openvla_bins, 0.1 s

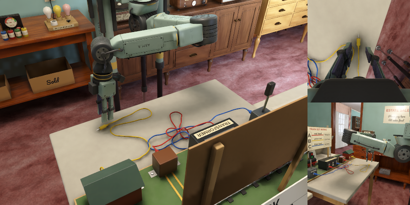R -185 39 906, -9 84 54, -63 -47 62, 38. Base. Camera 650, -1 -79 -61

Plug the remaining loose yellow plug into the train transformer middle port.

127 134 132 132 132 122 50 128 128 128
